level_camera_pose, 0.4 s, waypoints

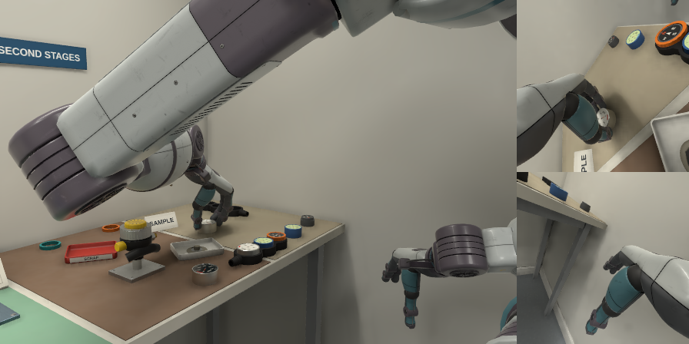R 332 436 902, -8 95 30, -3 -30 95, 119, tips 21 -14 152, 30 130 154, 6 130 155. L -130 302 1061, -23 95 22, -70 0 -72, 45, tips 21 -25 153, 30 -90 155, 6 -90 155. Base. Camera 1184, 0 16 99, 100 -1 0
R583609475492595530497470595119t500500500i500500500m500500500 L468576515477595522430500428045t500500500i500500500m500500500 B500500500

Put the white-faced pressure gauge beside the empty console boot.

R583609475492595529497470595119 L468576515478595522430500428028t501486498i500510499m500506499
